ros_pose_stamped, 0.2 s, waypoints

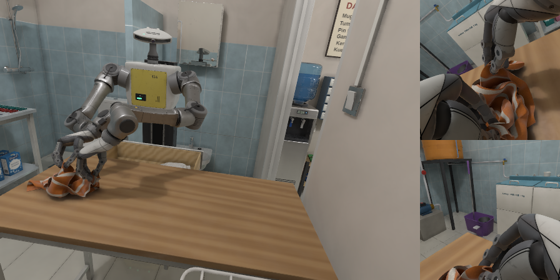R 755 -75 912, 63 10 -77, 32 -94 14, 0, tips 18 46 133, 25 62 135, 6 63 135, -11 58 132. L 767 43 896, 0 0 -100, -38 92 0, 0, tips 19 -50 131, 24 -65 135, 6 -62 133, -11 -61 131. Base. Camera 1429 491 1322, -94 -7 -34, -11 99 10
right_pose: {position: {x: 0.7548, y: -0.0752, z: 0.9121}, orientation: {x: 0.923, y: 0.176, z: 0.341, w: 0.008}}
right_gripper: {position: 0.0000}
right_thumb: {thumb_x: 0.0180, thumb_y: 0.0465, thumb_z: 0.1327}
right_index: {index_x: 0.0250, index_y: 0.0621, index_z: 0.1353}
right_middle: {middle_x: 0.0063, middle_y: 0.0625, middle_z: 0.1349}
right_ring: {ring_x: -0.0112, ring_y: 0.0576, ring_z: 0.1317}
left_pose: {position: {x: 0.7666, y: 0.0429, z: 0.8962}, orientation: {x: -0.196, y: 0.981, z: -0.001, w: 0.002}}
left_gripper: {position: 0.0000}
left_thumb: {thumb_x: 0.0186, thumb_y: -0.0495, thumb_z: 0.1313}
left_index: {index_x: 0.0241, index_y: -0.0646, index_z: 0.1348}
left_middle: {middle_x: 0.0058, middle_y: -0.0616, middle_z: 0.1333}
left_ring: {ring_x: -0.0112, ring_y: -0.0611, ring_z: 0.1311}
base: {forward: 0.0000, left: 0.0000, turn_left: 0.000}

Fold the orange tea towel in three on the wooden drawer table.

right_pose: {position: {x: 0.7552, y: -0.0847, z: 0.9501}, orientation: {x: 0.923, y: 0.176, z: 0.341, w: 0.009}}
right_thumb: {thumb_x: 0.0190, thumb_y: 0.0634, thumb_z: 0.1255}
right_index: {index_x: 0.0230, index_y: 0.0491, index_z: 0.1303}
right_middle: {middle_x: 0.0061, middle_y: 0.0569, middle_z: 0.1326}
right_ring: {ring_x: -0.0112, ring_y: 0.0575, ring_z: 0.1317}
left_pose: {position: {x: 0.7669, y: 0.0522, z: 0.9471}, orientation: {x: -0.196, y: 0.981, z: 0.000, w: 0.000}}
left_thumb: {thumb_x: 0.0196, thumb_y: -0.0625, thumb_z: 0.1253}
left_index: {index_x: 0.0230, index_y: -0.0540, index_z: 0.1314}
left_middle: {middle_x: 0.0058, middle_y: -0.0587, middle_z: 0.1323}
left_ring: {ring_x: -0.0112, ring_y: -0.0610, ring_z: 0.1311}
base: {forward: 0.0000, left: -0.0001, turn_left: 0.000}
